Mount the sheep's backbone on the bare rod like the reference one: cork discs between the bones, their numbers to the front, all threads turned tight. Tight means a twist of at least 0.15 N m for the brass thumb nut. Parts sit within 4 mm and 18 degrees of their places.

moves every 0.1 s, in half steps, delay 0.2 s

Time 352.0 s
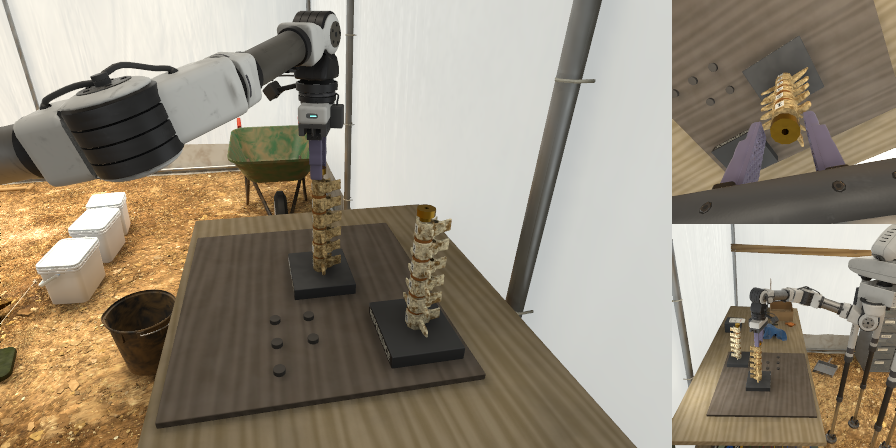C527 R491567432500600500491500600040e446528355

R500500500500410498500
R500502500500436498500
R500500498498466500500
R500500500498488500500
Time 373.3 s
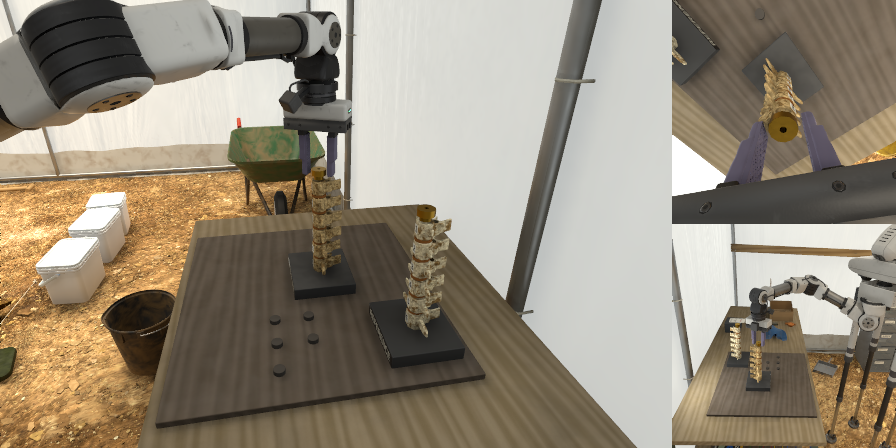C527 R491567433500600500403500524036e441510357

R500500500500410500500
R500500500500398500500
R500500500500394498500
R500500498500394498500
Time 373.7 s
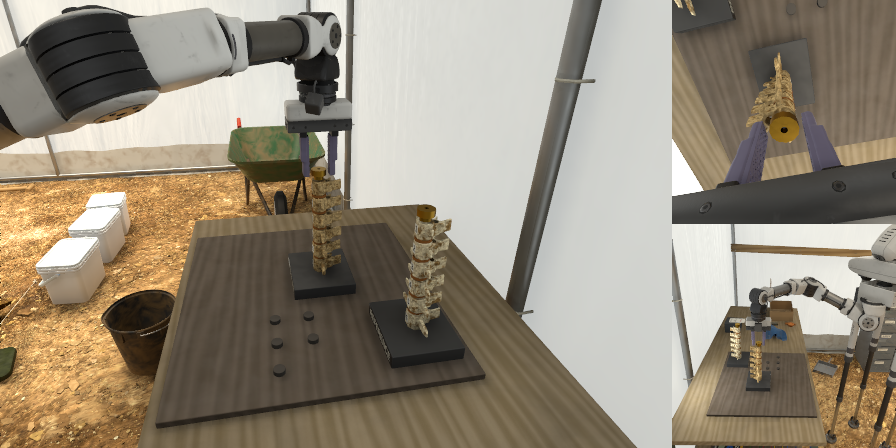C527 R491568433500600500405500470036e442513356

R498500500500394500500e509524498
R500500500500394500500
R500502500498394500500
R500500500500394498500
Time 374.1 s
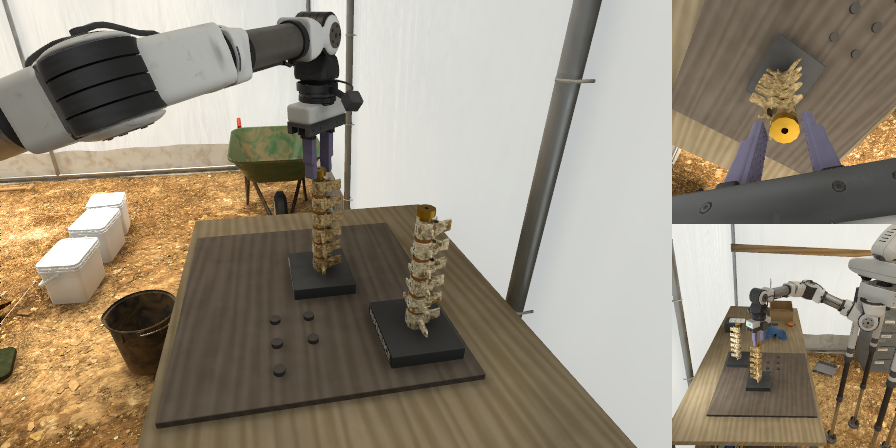C527 R491567433500600500454500411036e443517355

R500500500500394500500
R500500500500394500500
R500500502500394498500
R500500500500394498500
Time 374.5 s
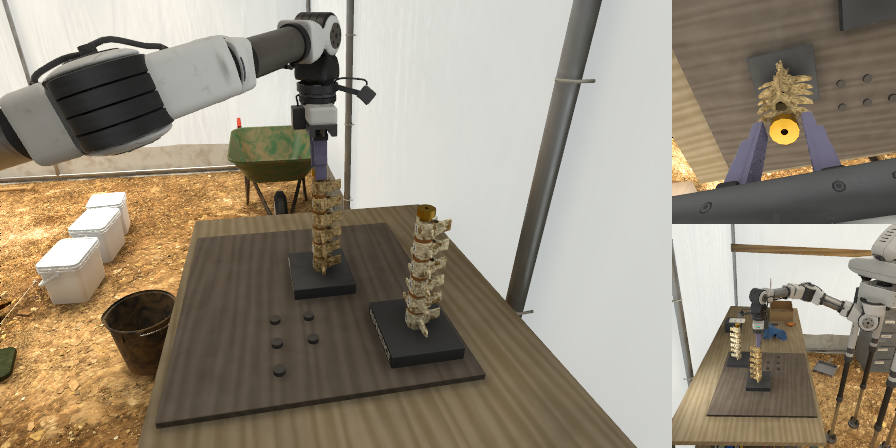C527 R491568432500600500530500405036e444521355

R500500498500394500500
R500500500498394500500
R500500500500394500500
R500500500500394500500
